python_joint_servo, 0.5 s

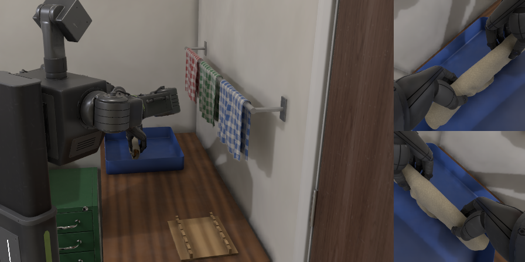R joints 84 -6 -107 78 61 -81 129, 499 117 61, -7 22 -97, 81 -56 -19, 10, tips 13 28 104, 17 51 105, 3 51 104, -10 49 102, -24 51 92. L joints 85 41 -107 70 114 -48 -27, 586 215 61, -23 4 -97, -65 74 19, 13, tips 13 -28 104, 18 -55 105, 4 -53 105, -11 -50 102, -23 -53 92. Torso joints 701. Base. Camera -822 -1154 781, 76 55 -33, 59 -81 2
right.servo_j([1.464, -0.097, -1.874, 1.364, 1.059, -1.416, 2.255])
right.gripper.move(0.010)
right.move_thumb(0.013, 0.028, 0.104)
right.move_index(0.017, 0.051, 0.105)
right.move_middle(0.003, 0.051, 0.104)
right.move_ring(-0.010, 0.049, 0.102)
right.move_little(-0.024, 0.051, 0.092)
left.servo_j([1.487, 0.724, -1.875, 1.230, 1.983, -0.841, -0.469])
left.gripper.move(0.013)
left.move_thumb(0.013, -0.028, 0.104)
left.move_index(0.018, -0.055, 0.105)
left.move_middle(0.004, -0.053, 0.105)
left.move_ring(-0.011, -0.050, 0.102)
left.move_little(-0.023, -0.053, 0.092)
torso.move(0.701)
base.move(0.000, 0.000, 0.000)

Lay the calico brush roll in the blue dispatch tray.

right.servo_j([1.454, -0.096, -1.863, 1.364, 1.068, -1.407, 2.253])
right.gripper.move(0.000)
right.move_thumb(0.014, 0.038, 0.101)
right.move_index(0.017, 0.046, 0.103)
right.move_middle(0.004, 0.051, 0.104)
right.move_ring(-0.010, 0.048, 0.102)
right.move_little(-0.023, 0.050, 0.092)
left.servo_j([1.492, 0.731, -1.884, 1.240, 1.975, -0.856, -0.458])
left.gripper.move(0.000)
left.move_thumb(0.014, -0.038, 0.101)
left.move_index(0.018, -0.049, 0.103)
left.move_middle(0.004, -0.052, 0.105)
left.move_little(-0.023, -0.051, 0.092)
